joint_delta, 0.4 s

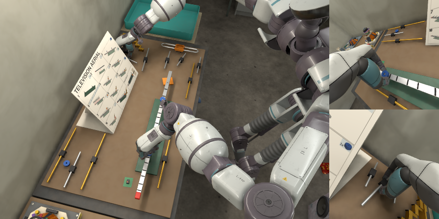R joints 114 68 -117 92 52 -38 63, 765 -521 30, 0 0 -100, 97 -24 0, 14, tips 21 34 153, 24 81 154, 9 55 79. L joints 111 47 -105 119 42 -84 104, 685 167 104, 0 0 -100, -91 -42 0, 9, tips 21 -34 153, 24 -74 154, 9 -54 91. Torso joints 467. Base. Camera 730 688 1119, -11 -58 -80, -99 13 5

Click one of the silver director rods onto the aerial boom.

R500500500500500500500487t507541484i507461483m500500500 L500506500502500516483491t505459484i508539480m500501494 B500500500
